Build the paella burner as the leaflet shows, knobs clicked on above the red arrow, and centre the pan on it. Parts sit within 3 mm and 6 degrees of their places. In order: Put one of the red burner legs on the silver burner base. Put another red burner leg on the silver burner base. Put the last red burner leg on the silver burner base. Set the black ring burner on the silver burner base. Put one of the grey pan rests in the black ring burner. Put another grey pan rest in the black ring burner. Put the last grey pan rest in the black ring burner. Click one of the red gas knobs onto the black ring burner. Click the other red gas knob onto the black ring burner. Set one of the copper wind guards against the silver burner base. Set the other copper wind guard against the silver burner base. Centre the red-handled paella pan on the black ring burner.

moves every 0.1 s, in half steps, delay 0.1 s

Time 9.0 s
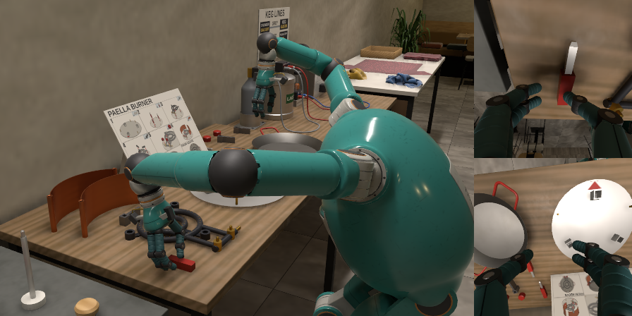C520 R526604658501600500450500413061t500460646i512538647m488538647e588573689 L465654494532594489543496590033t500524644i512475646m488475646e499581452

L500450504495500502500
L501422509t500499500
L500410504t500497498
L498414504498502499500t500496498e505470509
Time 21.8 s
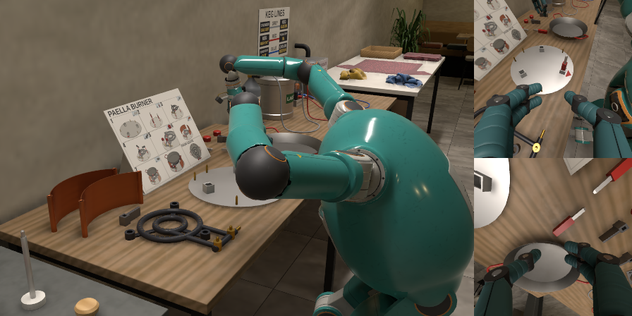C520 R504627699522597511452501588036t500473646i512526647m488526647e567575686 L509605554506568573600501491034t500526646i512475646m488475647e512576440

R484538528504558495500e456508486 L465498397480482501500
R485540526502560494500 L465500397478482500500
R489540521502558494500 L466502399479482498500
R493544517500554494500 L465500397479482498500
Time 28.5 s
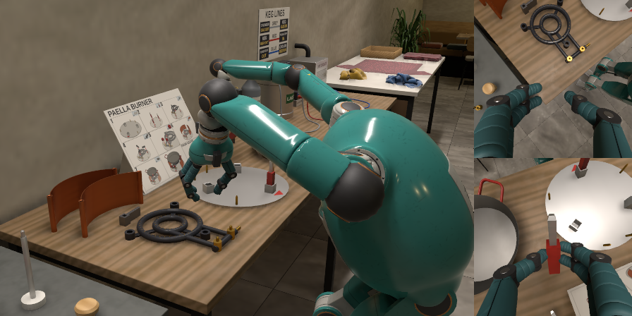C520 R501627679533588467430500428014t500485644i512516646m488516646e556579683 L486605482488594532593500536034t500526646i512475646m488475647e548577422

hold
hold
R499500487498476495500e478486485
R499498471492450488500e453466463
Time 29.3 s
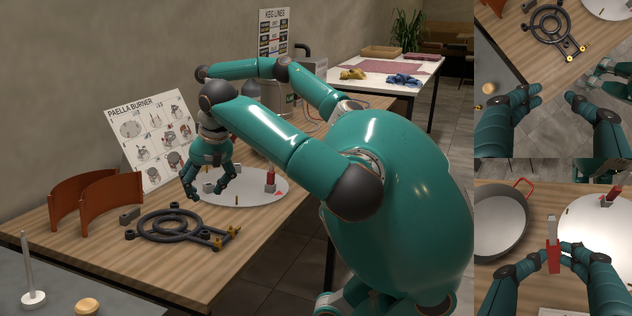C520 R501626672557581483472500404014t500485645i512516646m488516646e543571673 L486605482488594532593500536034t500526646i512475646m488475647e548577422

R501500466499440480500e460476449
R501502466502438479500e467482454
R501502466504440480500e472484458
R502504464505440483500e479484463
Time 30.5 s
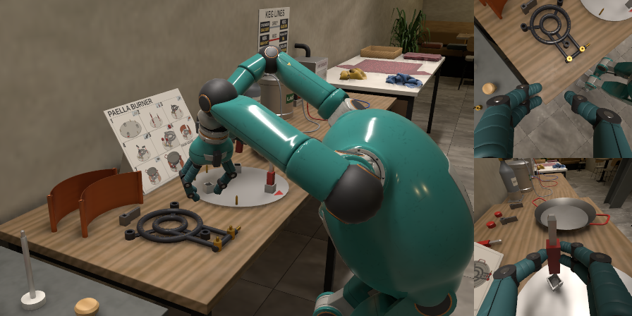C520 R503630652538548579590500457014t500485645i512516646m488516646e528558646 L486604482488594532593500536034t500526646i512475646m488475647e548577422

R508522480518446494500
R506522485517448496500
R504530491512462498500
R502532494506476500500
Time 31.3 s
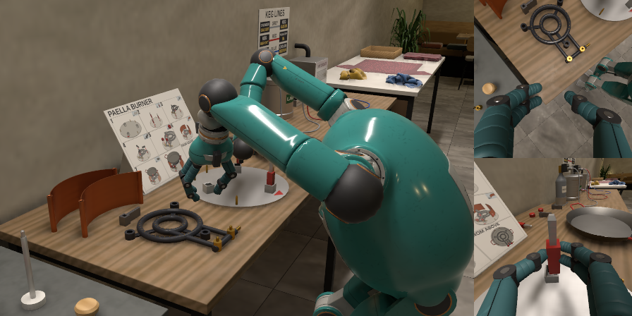C520 R504638647495534594600500505014t500485645i512516646m488516646e522559637 L486604483488594532593500536034t500526646i512475646m488475647e548577422

hold
hold
hold
R497502501501502498500
R494504504
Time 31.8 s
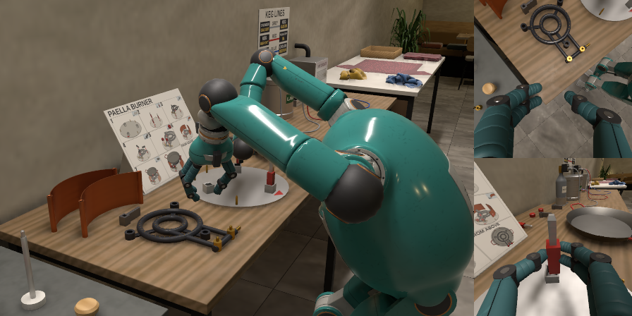C520 R504638648495534594600500505014t500485645i512516646m488516646e522559637 L486604482488594532593500536034t500526646i512475646m488475647e548577422

R494504504500504500500
R494502504500504500500
R495502502
R497504503
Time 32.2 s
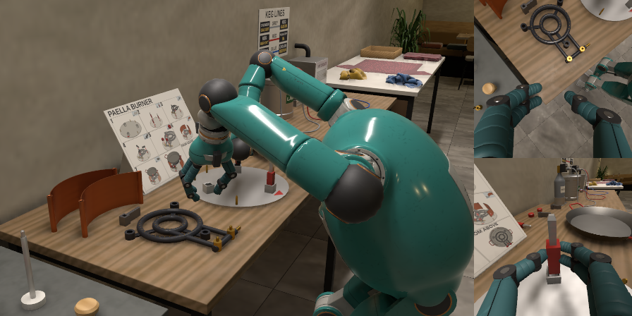C520 R502639648498534594600499502014t500485645i512516646m488516646e522560637 L486604482488594532593500536034t500526646i512475646m488475647e548577422

R497508501
R498510499t500528485m500474487
R500510500
R500510500
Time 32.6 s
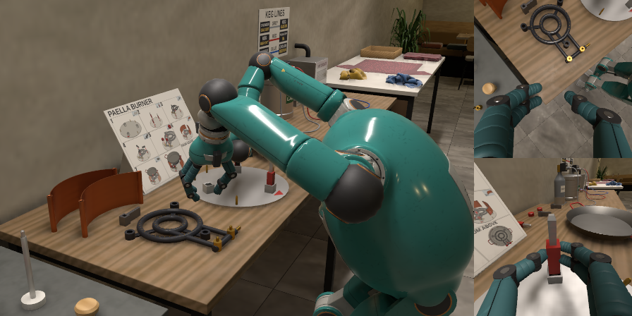C520 R502641649498534594600499502014t500485645i512516646m488516646e521562637 L486604482488594532593500536034t500526646i512475646m488475647e548577422

R500510500
R500510500
R500508500
R500508500
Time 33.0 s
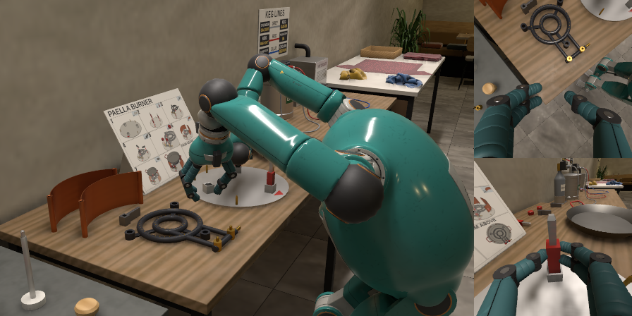C520 R502643649498534594600499502014t500485645i512516646m488516646e520563636 L486604482488594532593500536034t500526646i512475646m488475647e548577422

R500510500
R500510500
R500510500
R500510500
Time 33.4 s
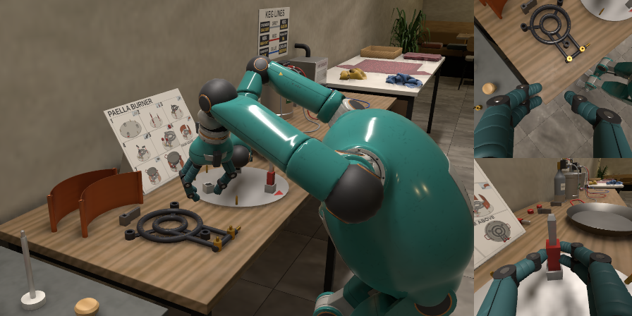C520 R502645649498534594600499502014t500485645i512516646m488516646e519565636 L486604482488594532593500536034t500526646i512475646m488475647e548577422

R500510500
R500510500
R500510500
R500508500
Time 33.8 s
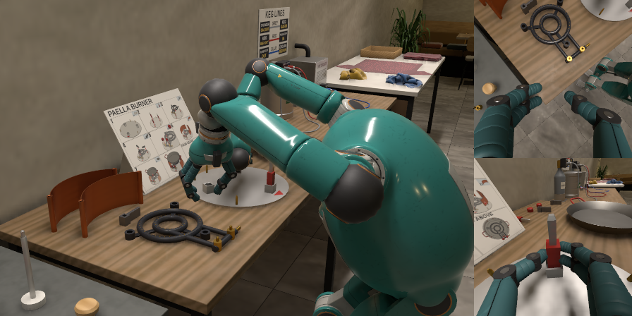C520 R502648649498534594600499502014t500485645i512516646m488516646e518567636 L486604482488594532593500536034t500526646i512475646m488475647e548577422

hold
R500500500500500500500
hold
hold
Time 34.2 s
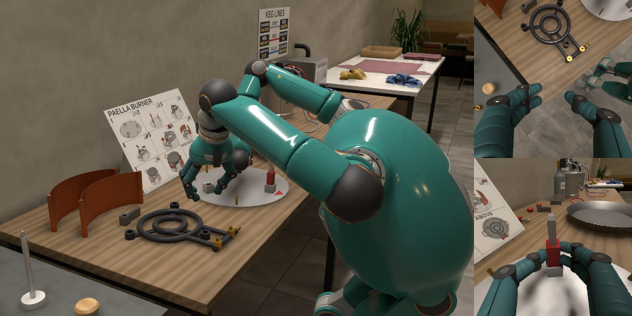C520 R502648649498533594600499502014t500485645i512516646m488516646e518567636 L486605482488594532593500536034t500526646i512475646m488475647e548577422

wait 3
Rt500524488i500479490m500478490
R500498500t500511496i500491497m500490497
R500500500t500499500i500501500m500501500
Rt500498500i500502500m500502500
Rt500497500i500503500m500503500
R499496497t500497500i500504500m500504500
R499484480t500489500i500510500m500510500
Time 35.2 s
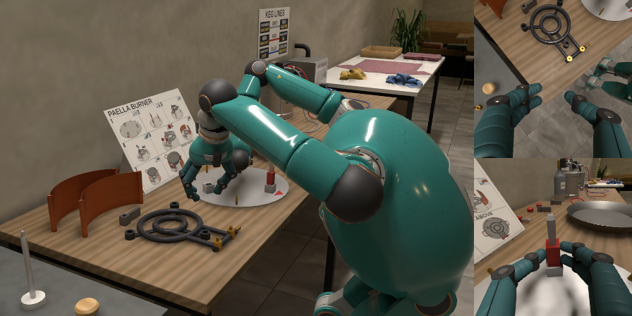C520 R502648649498534594600499502020t500482645i512518646m488518647e518567636 L486604482488594532593500536034t500526646i512475646m488475647e548577422

R498468462498502499500t500481500i500518500m500517500
R490448461490504498500t500475500i500524500m500524500
R476432469480506501500t500473500i500527500m500527500
R457430493467508501500t500472500i500529500m500529500
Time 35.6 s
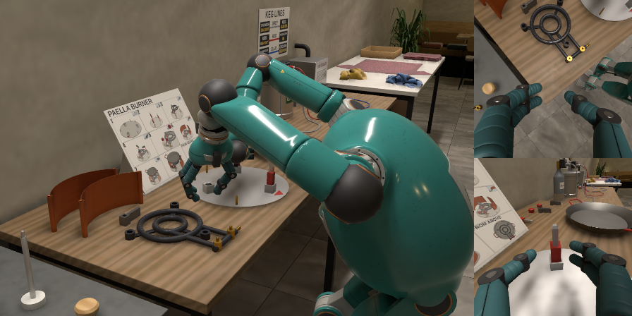C520 R500639641500539592600499500059t500461646i512537647m488537647e520562634 L486605482488594532593500536034t500526646i512475646m488475647e548577422

R440438520454512501500t500472500i500524500m500527500
R436462551449514503500t500482500i500521499m500519499
R444492572448512505500t500490500m500512499e549506585
R461514575455510505500t500493499e545522584
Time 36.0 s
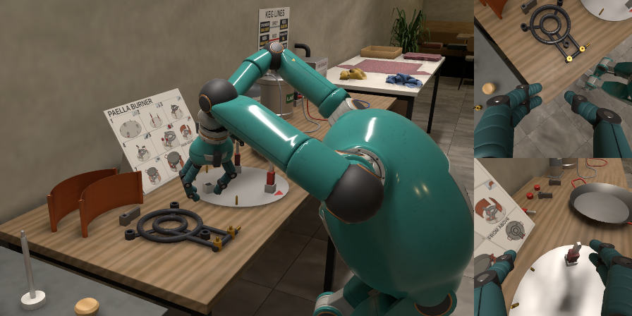C520 R488629648508567573600499491118t500432646i512567647m488567647e531555648 L486604482488594532593500536034t500526646i512475646m488475647e548577422

R478524564465508505500e536538575
R492518540481504503500t500498500i500501500m500499501e521530548
R499516528m500492504
Rm500488505
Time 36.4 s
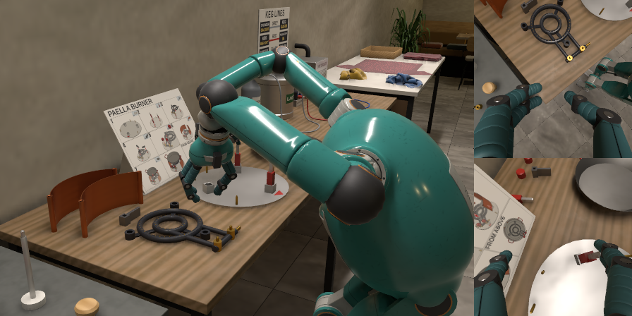C520 R483631656511583555599498483126t500427645i512571646m488581642e538560662 L486605482488594532593500536034t500526646i512475646m488475647e548577422

Rm500485507
Rm500482508
Rm500480508 B501497500
Rm500478508 B502491500
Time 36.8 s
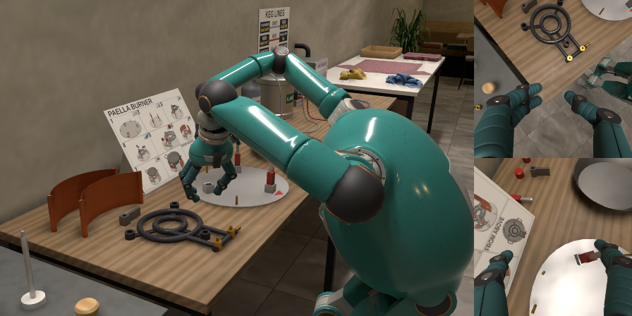C520 R483631656512583555598498482126t500428646i512571646m488581642e537561662 L486605482488594532593500536034t500526646i512475646m488475647e548577422

Rm500477508 B504485500
Rm500474509 B505480500
Rm500470510 B507475500
Rm500464512 B508471499
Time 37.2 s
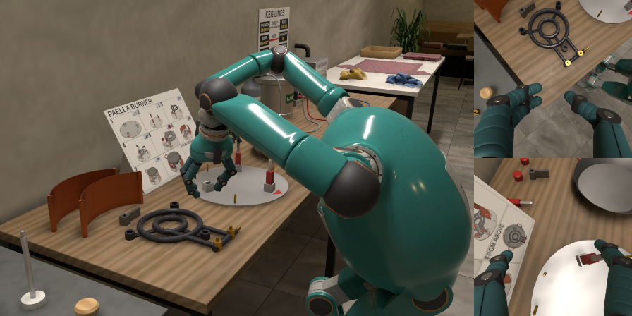C520 R483631663514582555598497480126t500428646i512571646m488581643e537561667 L485605489488594532593500536034t500526646i512475646m488475647e548577428

R502508510m500492503 B508468500
Rm500510497 B508467501
Rm500516496 B509467501
B509467501
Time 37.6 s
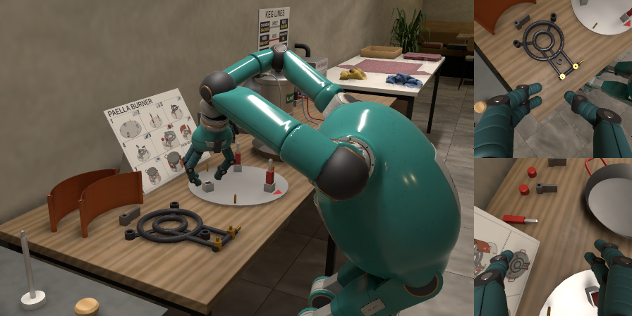C520 R483633681509582557599499485122t500428646i512571646m488562650e538561684 L485604505488594532593500536034t500526646i512475646m488475647e547577443

B509467501
B509468500
B508471500
B506476500
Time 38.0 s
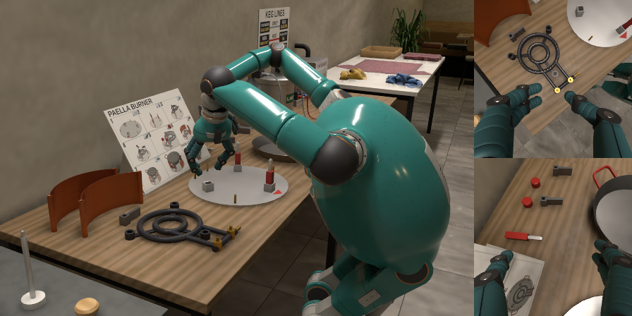C520 R482633696509582557599499486126t500428646i512571646m488570647e537561699 L484604520488594532593500536034t500526646i512475646m488475647e546577458

B505480500
B504486500
B502492500
hold
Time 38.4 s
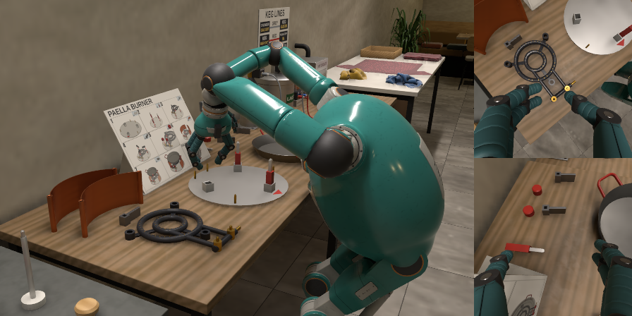C520 R482633704509582557599499486126t500428646i512571646m488570647e537561708 L484604528488594531593500536034t500526646i512475646m488475647e546577467

hold
hold
hold
hold
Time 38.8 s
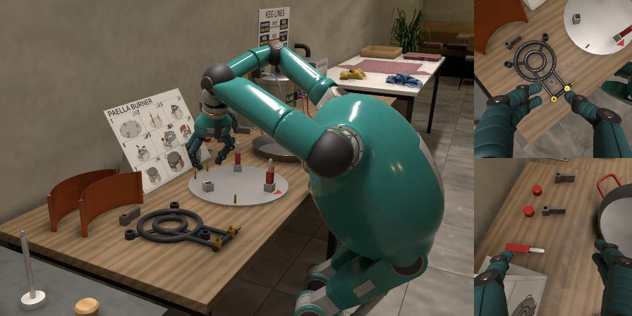C520 R482633704509582557599499486126t500428646i512571646m488570647e537561709 L484604528488594532593500536034t500526646i512475646m488475647e546577468

hold
hold
R509472504491502501500
R518442514483504504500
R514430529479506504500
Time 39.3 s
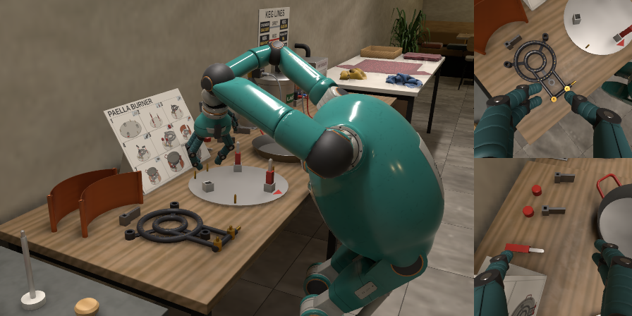C520 R483631704509583555599499485126t500428646i512571646m488570647e539560710 L484605528488594532593500536034t500526646i512475646m488475647e546577468

R500434541477506503500
R466462546474506505500
R434494544472508506500e479514493
R426532532474508506500e464524487
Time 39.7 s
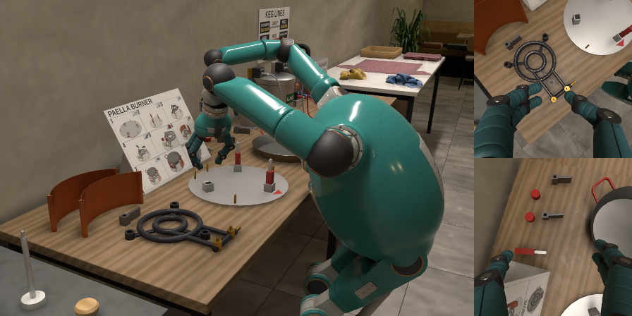C520 R481618712508592538598499481126t500428646i512571646m488570647e547560716 L484604528487594532593500536034t500526646i512475646m488475647e546577468

R436558519473508508500e464536494
R452576506473506508500
R465582496474506511500
R476578490476506510500
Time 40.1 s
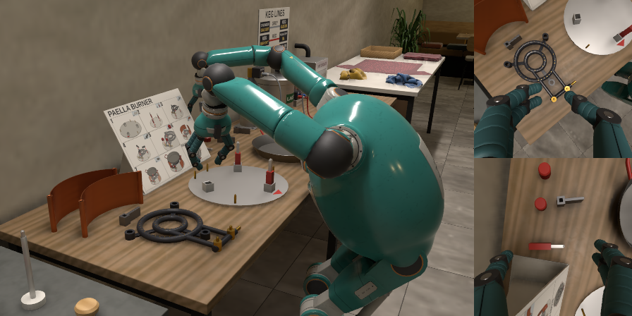C520 R468629716506598517597499475126t500428646i512571646m488570647e539567714 L484605528488594532593500536034t500526646i512475646m488475647e546577468

R485566489480506507500
R490556492485504505500e497524507
R495544496492502503500
R499526497
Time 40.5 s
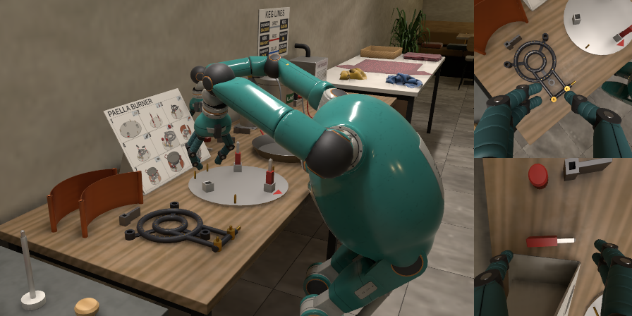C520 R463644714501600501596499471126t500428646i512571646m488570647e537575717 L484604528488594532593500536034t500526646i512475646m488475647e546577468

R499508497499500502500
hold
hold
hold
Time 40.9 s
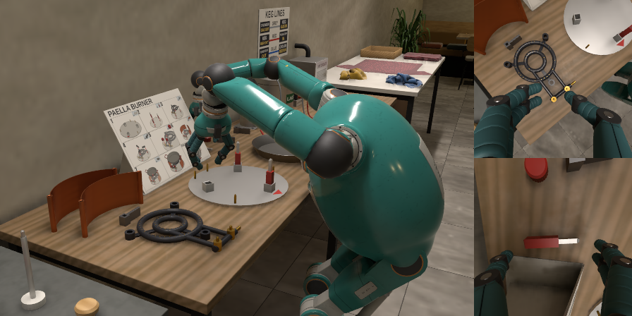C520 R463648713500600500596500470126t500428646i512571646m488570647e537576717 L484604528488594532593500536034t500526646i512475646m488475647e546577468

R498520504
R495538507
R496542505
R497534501500498500500
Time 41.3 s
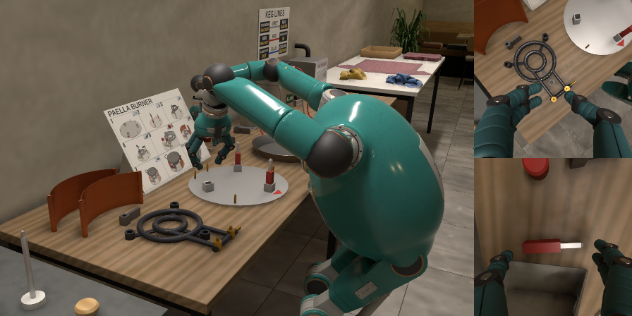C520 R463653714500600500596500470126t500428646i512571646m488570647e536578717 L484604528488594532593500536034t500526646i512475646m488475647e546577468

R500526500
R502522501
R500512500
hold
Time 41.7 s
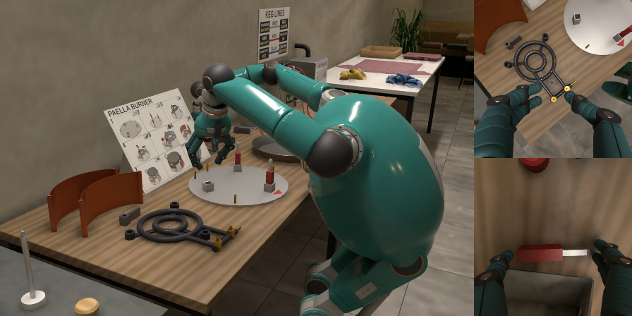C520 R463659714500600500596500471126t500428646i512571646m488570647e535581718 L484604528488594532593500536034t500526646i512475646m488475647e546577468

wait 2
Rt500505500i500494501m500496500
Ri500494501
Ri500495500
Rt500503499i500496499m500497499
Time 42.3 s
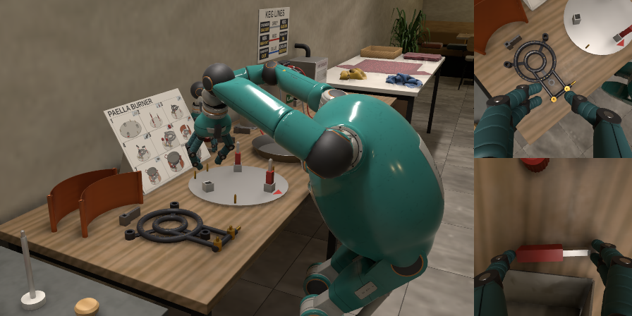C520 R462659714500600500596500471117t500432646i512566647m488566647e535582718 L484604528488594532593500536034t500526646i512475646m488475647e546577468

Ri500497499m500497499
Rt500503500i500496500m500496500
Rt500503500i500495500m500495500
Rt500504500i500494500m500495500
Ri500495500m500495500
Rt500499500i500495500m500495500
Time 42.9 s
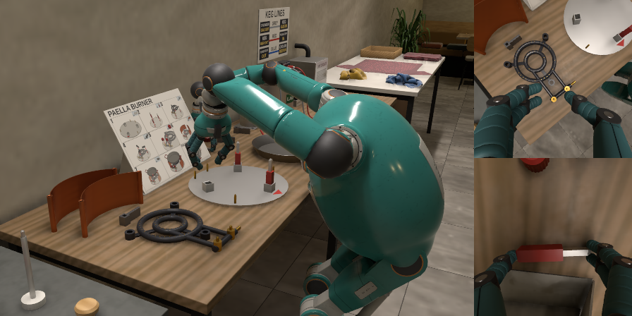C520 R462659714500600500596500471105t500437645i512558646m488560647e535582718 L484604528488594532593500536034t500526646i512475646m488475647e546577468

Ri500494500m500495500
Rm500495500
Rt500499500i500494500m500495500
Ri500494500m500495500
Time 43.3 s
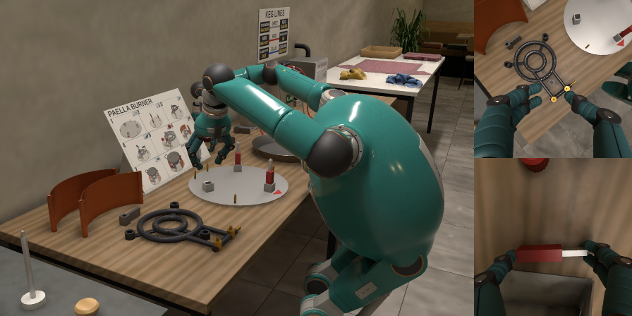C520 R463659714500600500596500471103t500435645i512554646m488555646e535582718 L484604528488594532593500536034t500526646i512475646m488475647e546577468

Ri500494500m500494500
Ri500494500m500494500
Ri500494500m500494500
Ri500494500m500494500
Ri500494500m500494500
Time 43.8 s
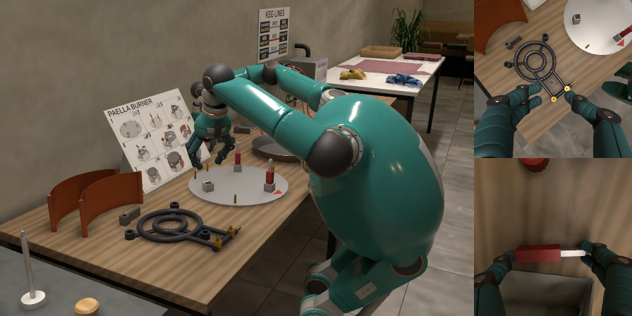C520 R462659714500600500596500471099t500433645i512547646m488551646e535582718 L484604528488594532593500536034t500526646i512475646m488475647e546577468

Ri500494500m500494500
Rm500494501
Ri500494501m500494501
Rm500494500
Ri500495500
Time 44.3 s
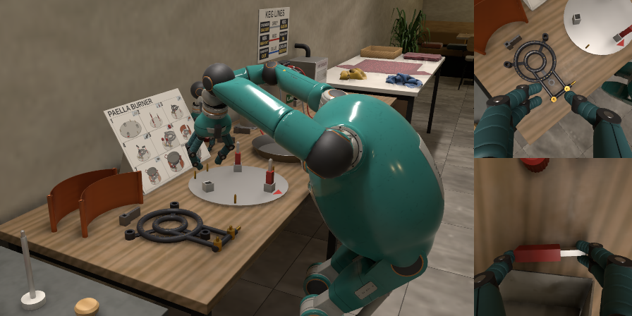C520 R462659714500600500596500471094t500433645i512542647m488546647e535582718 L484604528488594532593500536034t500526646i512475646m488475647e546577468

Ri500495500m500495500
Ri500495500m500495500
Ri500495500m500495500
Ri500495500m500495500
Ri500495500m500495500
Ri500495500m500495500
Ri500495500m500495500
Ri500495500m500495500
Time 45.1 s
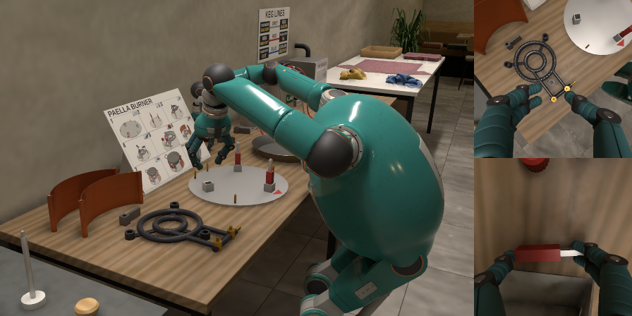C520 R462658714500600500596500471088t500433645i512536647m488539647e535582718 L484604528488594532593500536034t500526646i512475646m488475647e546577468

Ri500494500m500495500
Rm500495500
Ri500494500m500495500
Ri500494500m500495500
Ri500494500m500495500
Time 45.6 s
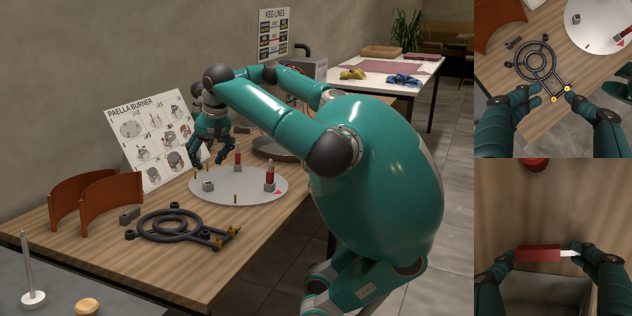C520 R462658714500600500596500471084t500433645i512532647m488536647e535582718 L484604528488594532593500536034t500526646i512475646m488475647e546577468

Ri500493499m500494500
Ri500493499
Ri500493499m500494500
Ri500494500m500494500
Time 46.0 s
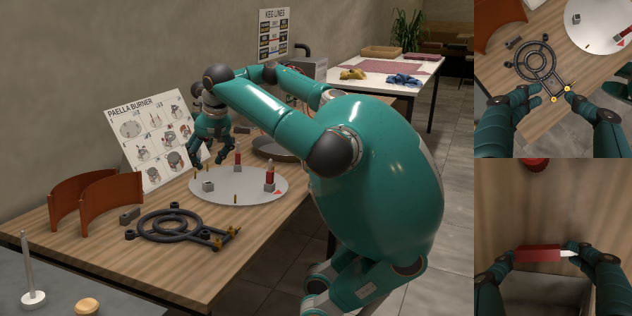C520 R462658714500600500596500471080t500433645i512527647m488532647e535582718 L484604528488594532593500536034t500526646i512475646m488475647e546577468

Ri500494500m500494500
Ri500494500m500493500
Ri500493499m500493499
Ri500493499m500493499
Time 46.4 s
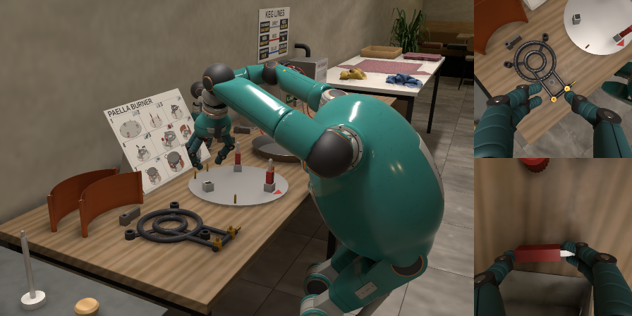C520 R462658714500600500596500471076t500433645i512523648m488528648e535582718 L484604528488594532593500536034t500526646i512475646m488475647e546577468

Ri500493499m500493499
Ri500493499m500493499
Ri500494500
Ri500498500m500494500
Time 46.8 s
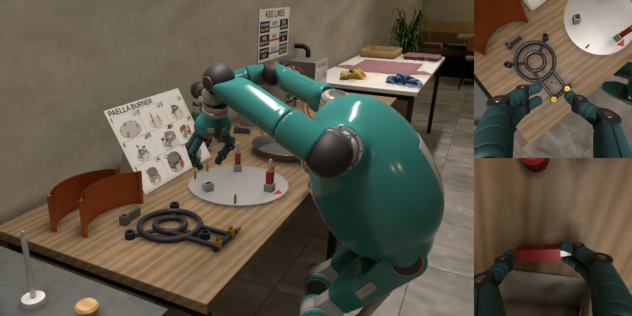C520 R463659714500600500596500471070t500433645i512518647m488522647e535582718 L484604528488594532593500536034t500526646i512475646m488475647e546577468

Ri500499499m500494500
R500488500m500494500
R502466501m500493499e505480498
R509444504m500493499e514468502
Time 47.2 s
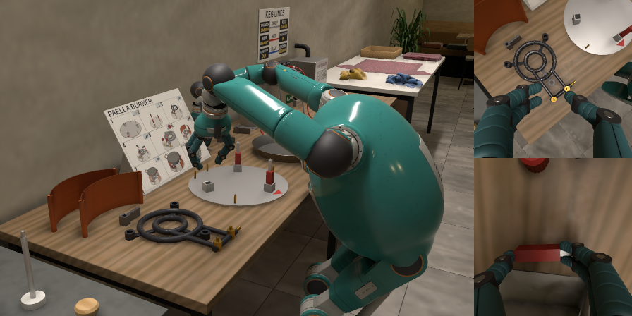C520 R463658714500600500596500471069t500433645i512518647m488518648e535581718 L484605528488594532593500536034t500526646i512475646m488475647e546577468

R523430507t500519501i500494498m500493497
R540442514500502500500t500534500i500485494m500485493
R554472520t500546497i500476489m500476488
R549506518t500545496i500470486m500469485
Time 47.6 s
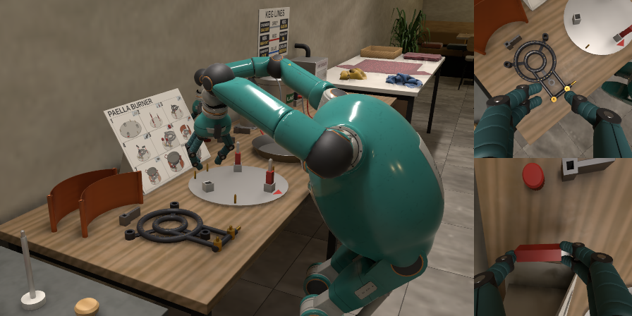C520 R467645716499600500596501471065t500437645i512519647m488519648e542575720 L484604528488594532593500536034t500526646i512475646m488475647e546577468

R528528510t500542496i500468485m500467484
R511530505
hold
R500502500
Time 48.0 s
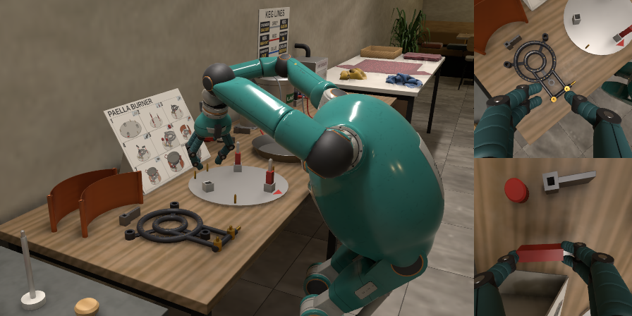C520 R475649718500600500596500470063t500440644i512520647m488520648e548575725 L484604528488594532593500536034t500526646i512475646m488475647e546577468

hold
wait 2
R500500500498500499500
R500502500496500500500
R500506500495500502500
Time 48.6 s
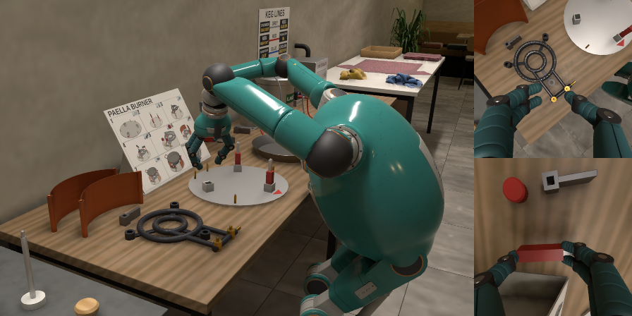C520 R475649719500600500596500470063t500440644i512520647m488520648e548576725 L484604528488594532593500536034t500526646i512475646m488475647e546577468

R499508502495502502500
R500508500
R500508500
R500508500
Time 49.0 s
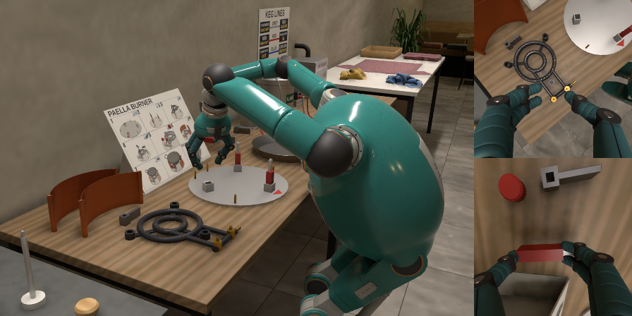C520 R474651718499600496595500470063t500440644i512520647m488520648e549577725 L484604528488594532593500536034t500526646i512475646m488475647e546577468

R500510500
R500510500e495494496
R500510500e495494496
R498508499e500502500
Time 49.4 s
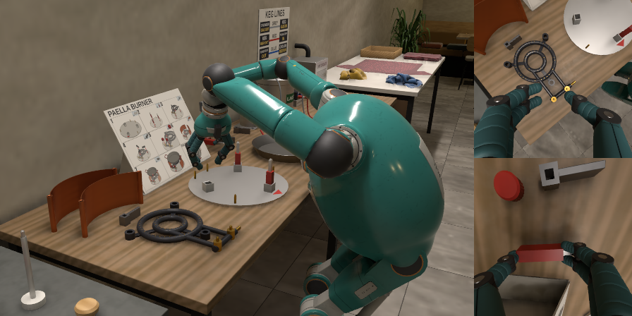C520 R475653719499600496595500470063t500440644i512520647m488520648e548577725 L484604528488594532593500536034t500526646i512475646m488475647e546577468

R500510500
R500508500
R501510498
R501510498
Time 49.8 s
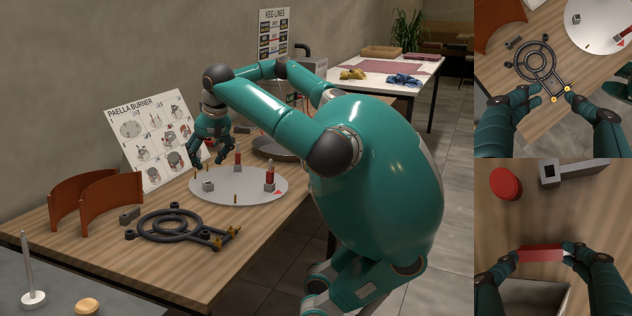C520 R474655719499600496595500470063t500440644i512520647m488520648e548578725 L484604528488594532593500536034t500526646i512475646m488475647e546577468

R500510500
R499510502
R500508500
R500508500
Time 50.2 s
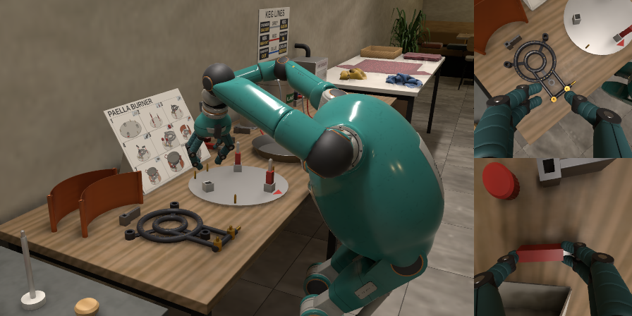C520 R474658718499600496595500470063t500440644i512520647m488520648e547579725 L484604528488594532593500536034t500526646i512475646m488475647e546577468

R500510500
R500500500
R500498500
hold
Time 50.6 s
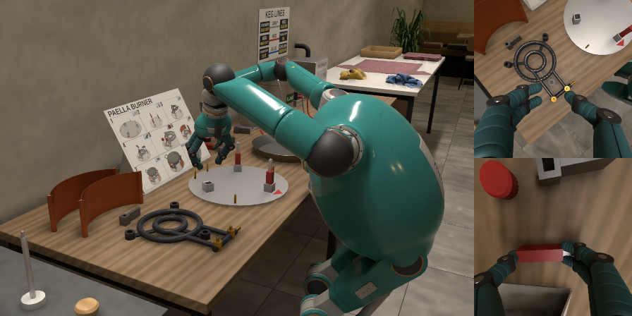C520 R475658718499600496595500470063t500440644i512520647m488519648e547579725 L484604528488594532593500536034t500526646i512475646m488475647e546577468

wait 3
Rt500527501i500482493m500481493
Rt500494501i500514500m500515500
Rt500496502m500514500
Ri500514499m500513499
